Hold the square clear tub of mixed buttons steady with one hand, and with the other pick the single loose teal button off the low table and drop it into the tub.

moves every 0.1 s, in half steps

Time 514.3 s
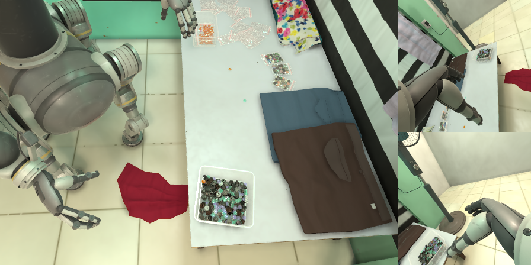C559 R453638296585549518517506402081t513490603i518589604m503590605r489590602l476588586e345596347 L490625417500600500431500573080t513510603i518411604m503411605r489410602l476412586e434532480

hold
R498508502e503504508 L498506500
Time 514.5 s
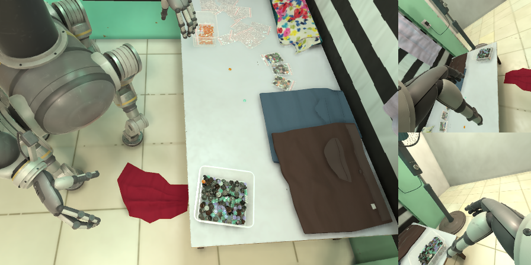C559 R453638296585549518517506402081t513490603i518589604m503590605r489590602l476588586e345596347 L490625417500600500431500573080t513510603i518411604m503411605r489410602l476412586e434532480

R497526505502500502500e509516519 L496520503502500502500e509504492
R497542505e514528524 L498536502e514510487
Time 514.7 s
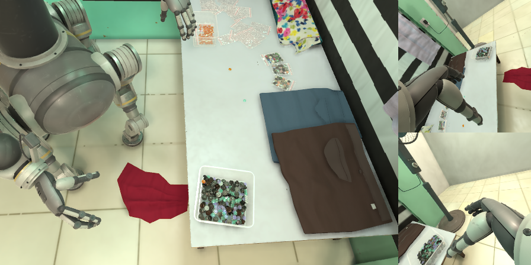C559 R453642297585550519517508402081t513490603i518589604m503590605r489590602l476588586e346598349 L490628418499600501431498573080t513510603i518411604m503411605r489410602l476412586e435533479

R500546500e514532522 L500544500e513518483
R502536498e515532516 L502540500e511520484
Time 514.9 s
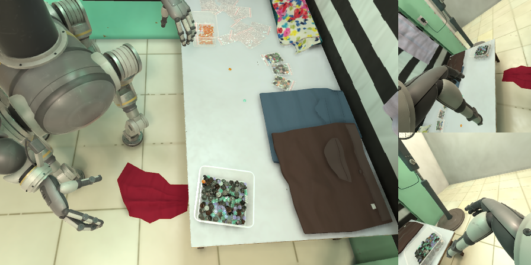C559 R453647297585550519517508402081t513490603i518589604m503590605r489590602l476588586e347601351 L490633418499600501431498573080t513510603i518411604m503411605r489410602l476412586e437535478

R503524495498500498500e512528512 L504530497498500498500e508518488
R505508493e512516510 L504516497
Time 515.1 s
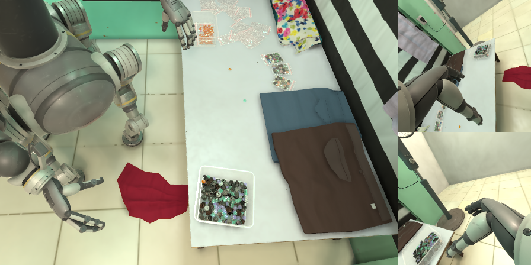C559 R453649296585549518517507402081t513490603i518589604m503590605r489590602l476588586e349604352 L490636417500600500431499573080t513510603i518411604m503411605r489410602l476412586e438537476

Re507506507 L502504498
hold
